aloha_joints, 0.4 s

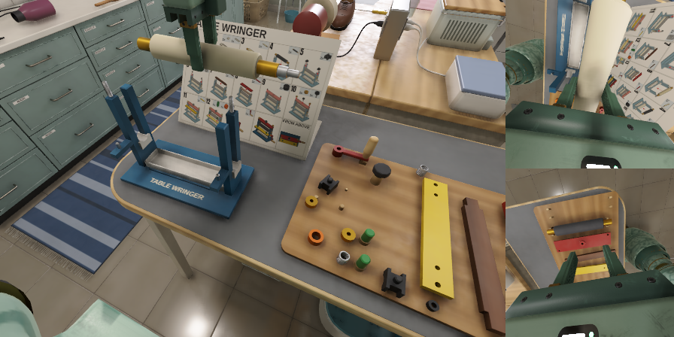R joints 136 63 -111 80 -124 130 56, 507 -458 290, -1 -1 -100, -100 -5 1, 48. L joints 133 45 -111 83 -108 118 -92, 547 304 289, -1 1 -100, 100 5 0, 44. Torso joints 262. Base. Head 25 49. Camera 170 33 494, 60 28 -75, 42 -91 0
[2.322, 0.784, -1.937, 1.444, -1.891, 2.061, -1.613, 0.40, 2.373, 1.092, -1.944, 1.396, -2.156, 2.263, 0.980, 0.43, 0.262, 0.000, 0.000, 0.000, 0.430, 0.847]

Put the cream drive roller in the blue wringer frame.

[2.322, 0.815, -1.937, 1.481, -1.896, 2.052, -1.601, 0.31, 2.374, 1.094, -1.944, 1.399, -2.156, 2.264, 0.981, 0.43, 0.263, 0.000, 0.000, 0.000, 0.429, 0.847]
